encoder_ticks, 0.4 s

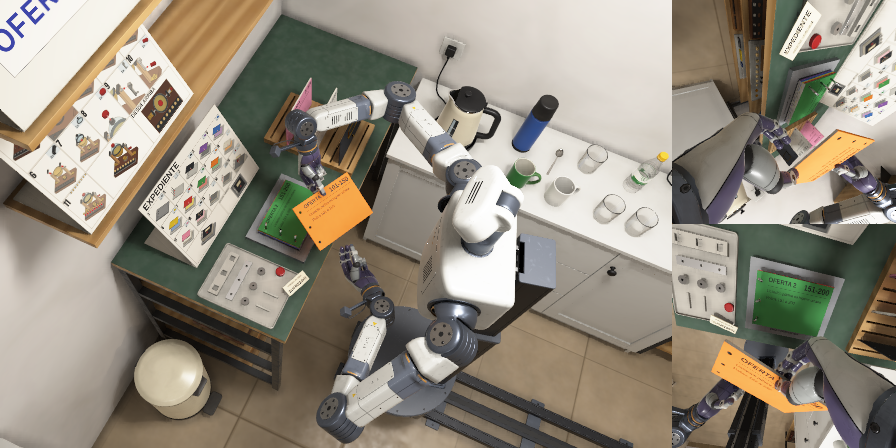R joints 74 54 -70 95 109 -102 84, 449 -210 242, -69 58 -43, 33 -28 -90, 0, tips 14 40 124, 23 53 125, 6 54 124, -10 43 56, -22 42 51. L joints 49 36 -109 132 -39 -47 -104, 335 -80 164, 42 -83 37, -29 26 92, 38, tips 15 -20 124, 24 -73 126, 6 -74 126, -10 -40 66, -22 -39 60. Torso joints 777. Camera 398 645 1703, -1 -46 -89, -98 -17 10
2896,2665,1255,3132,3290,885,3005,0,14,40,124,23,53,125,6,54,124,-10,43,56,-22,42,51,2601,2458,806,3551,1605,1511,862,38,15,-20,124,24,-73,126,6,-74,126,-10,-40,66,-22,-39,60,777

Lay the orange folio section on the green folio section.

2872,2656,1252,3138,3303,906,3025,0,20,79,100,18,31,113,5,34,112,-10,43,56,-21,42,51,2601,2459,806,3551,1604,1511,863,39,15,-20,124,24,-73,126,6,-74,126,-10,-40,66,-21,-39,60,777
